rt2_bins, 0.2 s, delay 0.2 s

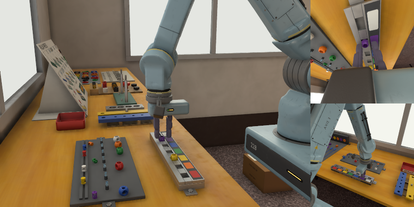R 452 -75 40, 0 0 -100, -100 0 0, 20. Base. Camera 626 693 321, -20 -95 -24, -98 21 -1

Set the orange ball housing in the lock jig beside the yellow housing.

0 159 127 131 128 130 91 183 128 128 128
